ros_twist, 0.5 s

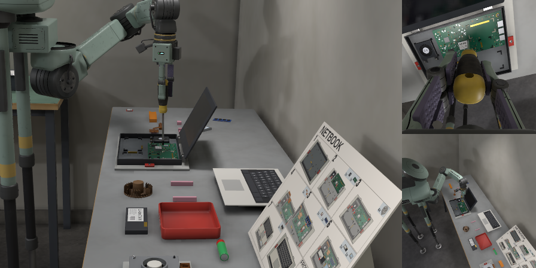R 556 -91 205, 0 0 -100, -27 -96 0, 31. Base. Camera 486 -1881 592, 10 96 -28, 99 -9 4

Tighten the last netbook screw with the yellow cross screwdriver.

twist: {linear: {x: 0.038, y: -0.081, z: -0.001}, angular: {x: 0.00, y: 0.00, z: 1.51}}
gripper: {position: 0.021}
cmd_vel: {linear: {x: 0.000, y: 0.000}, angular: {z: 0.000}}
